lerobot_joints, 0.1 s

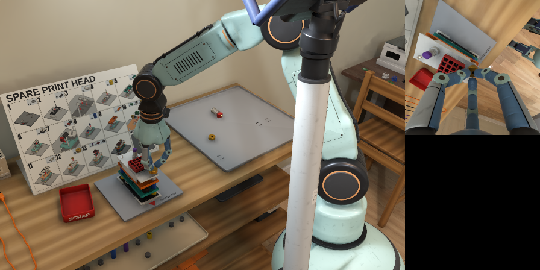R joints -36 16 105 -7 51 -142, 364 268 133, 0 0 -100, -100 -3 0, 9, tips 0 -13 147, 11 6 146, -11 6 147. Torso joints 251. Base. Camera -354 725 826, 61 -54 -57, -63 -77 6
{"j1.pos": -36.2, "j2.pos": 16.4, "j3.pos": 105.3, "j4.pos": -7.1, "j5.pos": 51.3, "j6.pos": -141.7, "grip.pos": 7, "thumb_x.pos": 0.0, "thumb_y.pos": -13.1, "thumb_z.pos": 146.5, "index_x.pos": 10.6, "index_y.pos": 6.0, "index_z.pos": 146.5, "middle_x.pos": -11.0, "middle_y.pos": 6.4, "middle_z.pos": 146.6, "t1.pos": 251.4, "forward.pos": 0.0, "left.pos": 0.0, "turn_left.pos": 0.0}

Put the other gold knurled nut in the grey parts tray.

{"j1.pos": -36.2, "j2.pos": 16.4, "j3.pos": 105.3, "j4.pos": -7.0, "j5.pos": 51.4, "j6.pos": -128.3, "grip.pos": 22, "thumb_x.pos": 0.0, "thumb_y.pos": -23.7, "thumb_z.pos": 147.0, "index_x.pos": 20.8, "index_y.pos": 11.5, "index_z.pos": 147.0, "middle_x.pos": -20.6, "middle_y.pos": 11.7, "middle_z.pos": 147.0, "t1.pos": 251.4, "forward.pos": 0.1, "left.pos": 0.0, "turn_left.pos": 0.0}
